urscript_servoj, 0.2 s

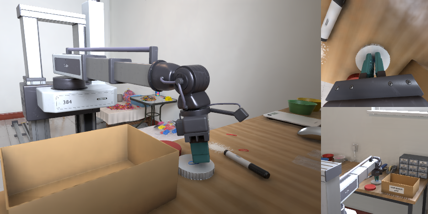R joints -6 155 157 3 -78 148, 797 84 41, 21 7 -98, 61 -79 7, 8. Torso joints 489. Camera 1084 -286 265, -75 62 -23, 63 78 4
servoj([-0.0996, 0.155, 0.157, 0.0510, -1.3531, 2.5746])
rq_move(233)
set_torso([0.489])

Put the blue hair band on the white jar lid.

rq_move(231)
set_torso([0.485])
